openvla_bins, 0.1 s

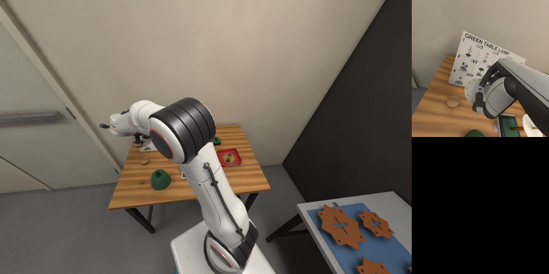R -371 28 828, -16 68 72, 17 -69 70, 7, tips 25 46 154, 26 86 156, 9 64 89, -14 61 79, -31 60 72. Camera 797, 0 -73 -68

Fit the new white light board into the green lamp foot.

142 121 118 128 128 128 0 128 128 128 128 128 128 128 128 128 128 128 128 128 128 128
